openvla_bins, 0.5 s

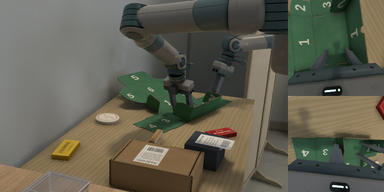R 321 9 1701, -31 94 11, -62 -11 -78, 0. L 172 72 1603, 19 82 53, 76 22 -61, 70. Base. Camera 573, 3 -95 -31

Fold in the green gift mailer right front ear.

118 119 115 109 128 108 1 128 128 128 128 128 128 140 128 128 128
